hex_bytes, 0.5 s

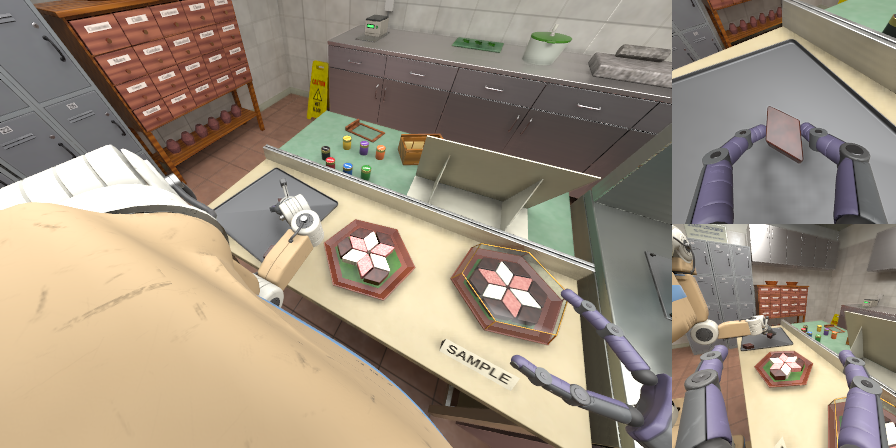R 294 331 74, -59 7 81, 81 2 59, 126, tips 0 -74 146, 0 74 147. L -181 590 550, -32 64 70, 91 0 42, 36, tips 0 26 146, 0 -27 146. Base. Head 44 52. Camera 631, 0 79 61, 100 0 0

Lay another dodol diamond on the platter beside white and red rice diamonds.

800800800800800800000800800800800800800743A144725D87FF9CBD57800800800800800800800800800800800
